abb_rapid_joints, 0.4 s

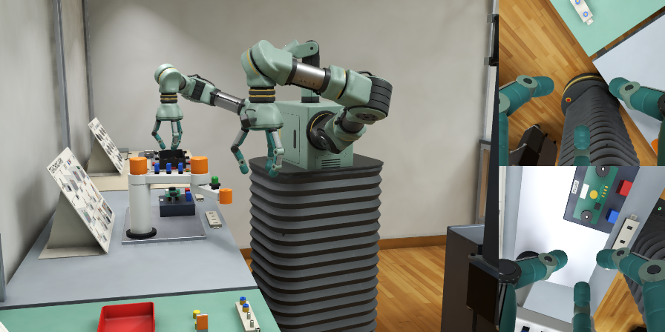R joints 114 43 -93 104 -111 121 43, 464 -212 256, 0 1 -100, -92 39 0, 34, tips 0 -25 146, 22 12 147, -22 13 147. L joints 146 67 -128 83 -122 134 -54, 418 519 299, 0 0 -100, 96 -27 0, 62, tips 0 38 146, 34 -19 147, -34 -19 147. Torso joints 334. Base. Camera 875 1616 522, -36 -92 -18, -93 36 -1
T_ROB_R: MoveAbsJ [114.0,42.8,-93.0,103.6,-111.5,121.4,42.8], vmax, fine, tool0;
T_ROB_R: g_MoveTo 34.0;
T_ROB_R: Set_thumb [0.0,-24.9,146.3];
T_ROB_R: Set_index [21.6,12.5,146.9];
T_ROB_R: Set_middle [-21.6,12.6,146.8];
T_ROB_L: MoveAbsJ [145.5,67.1,-128.4,83.2,-122.4,134.4,-54.1], vmax, fine, tool0;
T_ROB_L: g_MoveTo 61.8;
T_ROB_L: Set_thumb [0.0,38.5,146.2];
T_ROB_L: Set_index [34.3,-19.5,146.8];
T_ROB_L: Set_middle [-33.7,-19.3,146.6];
Set_torso [334.1];
Set_base [0.0,0.0,0.0];

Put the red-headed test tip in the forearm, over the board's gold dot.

T_ROB_R: MoveAbsJ [111.8,56.3,-99.3,96.9,-117.9,119.8,41.1], vmax, fine, tool0;
T_ROB_R: g_MoveTo 33.6;
T_ROB_R: Set_thumb [0.0,-24.6,146.3];
T_ROB_R: Set_index [21.8,12.5,146.8];
T_ROB_R: Set_middle [-21.6,13.0,146.7];
T_ROB_L: MoveAbsJ [145.5,67.1,-128.4,83.1,-122.4,134.3,-54.1], vmax, fine, tool0;
T_ROB_L: g_MoveTo 61.4;
T_ROB_L: Set_thumb [0.0,38.4,146.1];
T_ROB_L: Set_index [34.6,-19.5,146.1];
T_ROB_L: Set_middle [-33.7,-18.8,146.5];
